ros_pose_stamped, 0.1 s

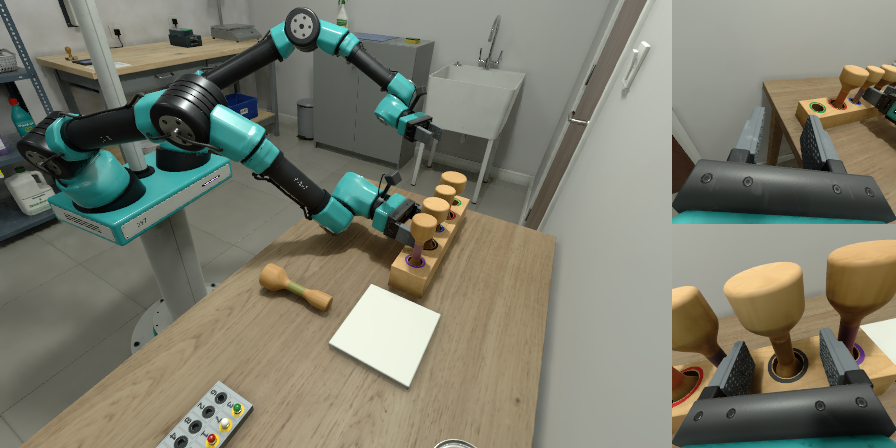R 916 -31 88, 97 -19 -12, -19 -98 -1, 74. L 841 353 158, 88 -47 -10, -48 -88 -5, 42. Camera 980 -654 524, -33 74 -59, 90 42 4
right_pose: {position: {x: 0.9159, y: -0.0309, z: 0.0877}, orientation: {x: 0.745, y: -0.073, z: 0.660, w: 0.061}}
right_gripper: {position: 0.0741}
left_pose: {position: {x: 0.8411, y: 0.3529, z: 0.1582}, orientation: {x: 0.714, y: -0.197, z: 0.655, w: 0.148}}
left_gripper: {position: 0.0425}

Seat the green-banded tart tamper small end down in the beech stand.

right_pose: {position: {x: 0.8885, y: -0.0255, z: 0.0907}, orientation: {x: 0.746, y: -0.073, z: 0.660, w: 0.060}}
right_gripper: {position: 0.0936}
left_pose: {position: {x: 0.8344, y: 0.3196, z: 0.1545}, orientation: {x: 0.697, y: -0.290, z: 0.642, w: 0.136}}
